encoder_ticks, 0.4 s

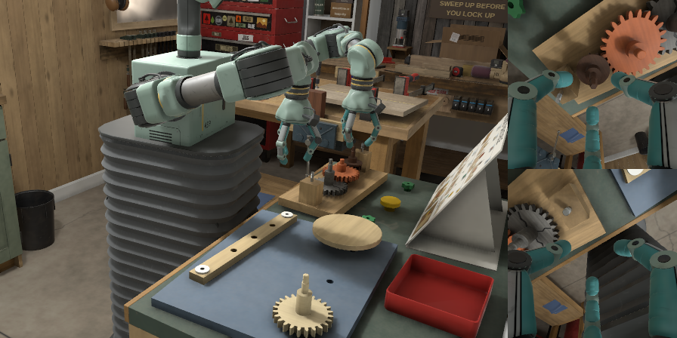R joints 111 21 -91 123 -103 102 51, 349 -40 144, 0 0 -100, -95 -32 0, 58, tips 0 -37 146, 32 19 146, -32 18 146. L joints 112 41 -102 110 -107 105 -68, 458 193 137, 0 -1 -100, -19 -98 1, 53, tips 0 34 147, 30 -18 147, -30 -17 147. Torso joints 331. Base. Camera 732 -1208 565, -36 86 -35, 92 40 4
3305,2284,1009,3449,882,3211,2624,58,0,-37,146,32,19,146,-32,18,146,3324,2517,887,3294,835,3246,1271,53,0,34,147,30,-18,147,-30,-17,147,331,0,0,2048

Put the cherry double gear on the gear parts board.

3305,2286,1009,3451,882,3211,2624,58,0,-36,146,32,19,146,-32,18,146,3267,2521,876,3319,795,3195,1316,26,0,24,145,19,-11,144,-19,-10,144,331,0,0,2048
